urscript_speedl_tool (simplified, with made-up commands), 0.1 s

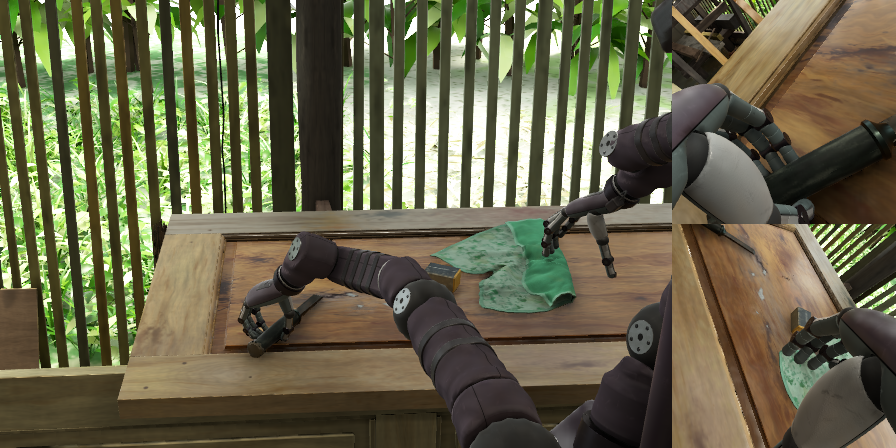R 457 743 1440, 0 100 0, -71 0 70, 114, tips 15 -24 137, 21 109 141, 4 109 141, -13 110 136, -28 111 118. L -129 955 1526, 4 100 8, 90 0 -44, 30, tips 15 -18 140, 21 -62 141, 4 -63 141, -13 -63 136, -27 -65 121. Camera 1769, 0 42 91, 100 0 0

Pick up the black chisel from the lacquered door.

right: speedl(in_tool([0.000, 0.000, 0.000, 0.00, 0.00, 0.00]), a=5)
right: rq_move(0)
right: set_thumb([0.000, 0.000, 0.000])
right: set_index([0.000, 0.000, 0.000])
right: set_middle([0.000, 0.000, 0.000])
right: set_ring([0.000, 0.000, 0.000])
right: set_little([0.000, 0.000, 0.000])
left: speedl(in_tool([0.000, 0.000, 0.000, 0.00, 0.00, 0.00]), a=5)
left: rq_move(221)
left: set_thumb([0.000, -0.051, -0.009])
left: set_index([0.000, 0.000, 0.000])
left: set_middle([0.000, -0.014, -0.003])
left: set_ring([-0.001, -0.015, -0.003])
left: set_little([0.000, 0.000, 0.000])
